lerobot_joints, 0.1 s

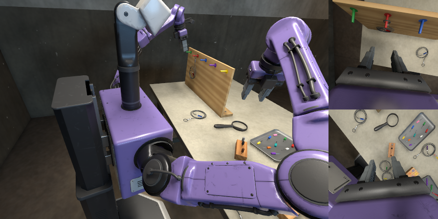R joints 138 51 86 99 -14 -115 -141, 432 -153 308, 21 32 -92, 83 -56 0, 45. L joints 151 51 53 57 64 124 -54, 537 502 331, 34 8 -94, -13 -98 -13, 48. Torso joints 569. Base. Camera -64 -488 549, 37 77 -52, 91 -41 4
{"right_j1.pos": 138.3, "right_j2.pos": 50.6, "right_j3.pos": 85.5, "right_j4.pos": 99.5, "right_j5.pos": -14.1, "right_j6.pos": -114.6, "right_j7.pos": -141.4, "right_grip.pos": 48, "left_j1.pos": 150.8, "left_j2.pos": 51.3, "left_j3.pos": 52.6, "left_j4.pos": 57.4, "left_j5.pos": 64.5, "left_j6.pos": 124.2, "left_j7.pos": -53.7, "left_grip.pos": 51, "t1.pos": 568.6, "forward.pos": 0.0, "left.pos": 0.0, "turn_left.pos": 0.0}

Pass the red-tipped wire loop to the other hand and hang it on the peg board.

{"right_j1.pos": 138.3, "right_j2.pos": 50.6, "right_j3.pos": 85.5, "right_j4.pos": 99.5, "right_j5.pos": -14.2, "right_j6.pos": -114.6, "right_j7.pos": -141.4, "right_grip.pos": 48, "left_j1.pos": 154.7, "left_j2.pos": 53.5, "left_j3.pos": 50.9, "left_j4.pos": 61.2, "left_j5.pos": 63.0, "left_j6.pos": 127.0, "left_j7.pos": -54.3, "left_grip.pos": 51, "t1.pos": 568.5, "forward.pos": 0.2, "left.pos": 0.0, "turn_left.pos": 0.0}
